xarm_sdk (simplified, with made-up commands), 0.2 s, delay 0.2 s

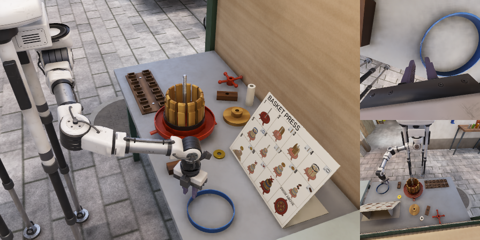R 585 -468 794, 0 1 -100, 62 -78 -1, 26. Base. Camera 292 -1204 1798, 25 72 -64, 94 -34 -1
arm.set_servo_cartesian([584.5, -467.7, 793.6, -179.6, -0.4, 38.4])
arm.set_gripper_position(198)
base.move(0.0, 0.0, 0.0)

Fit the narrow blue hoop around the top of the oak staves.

arm.set_servo_cartesian([586.1, -470.8, 772.2, -179.6, -0.4, 38.4])
